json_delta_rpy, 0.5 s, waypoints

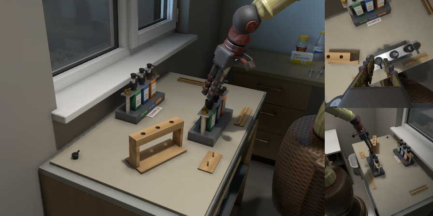R 386 271 205, 33 1 -94, 5 -100 0, 32. Base. Camera -242 1075 655, 66 -59 -47, -66 -75 3

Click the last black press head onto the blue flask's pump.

{"arm": {"position": {"x": 1.0, "y": 1.5, "z": 34.0}, "rotation": {"roll": -0.2, "pitch": 0.2, "yaw": 0.5}}, "base": {"forward": 0.0, "left": -0.1, "turn_left": 0.0}}
